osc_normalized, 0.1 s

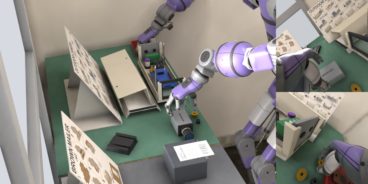R 471 -399 -24, 0 0 -100, 100 -1 0, 19, tips 16 29 124, 24 63 125, 7 64 125, -10 41 57. L 488 195 42, 0 0 -100, -100 1 0, 70, tips 15 -4 125, 24 -89 126, 7 -90 125, -10 -41 66. Base. Camera 900 1457 959, -17 -83 -53, -97 23 -6

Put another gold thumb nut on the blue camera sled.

[0.000, 0.000, 0.028, 0.000, 0.000, 0.000, 0.92, 0.000, 0.000, 0.000, 0.000, 0.000, 0.000, 0.000, 0.000, 0.000, 0.000, 0.000, 0.000, 0.000, 0.000, 0.000, 0.000, 0.000, 0.000, -0.47, 0.000, 0.000, 0.000, 0.000, 0.000, 0.000, 0.000, 0.000, 0.000, 0.000, 0.000, 0.000, 0.000, 0.000, 0.000]
